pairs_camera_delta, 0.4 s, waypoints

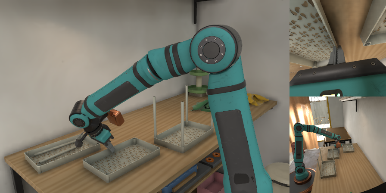R -144 225 1081, 41 71 57, -70 -16 70, 2. Base. Camera 518, -4 -96 -26

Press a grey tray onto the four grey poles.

position x=-1 y=-8 z=-3 rotation rx=+0.2 ry=-0.1 rz=-0.3 grip=-2 | base forward=+0 left=+0 turn_left=+0.0
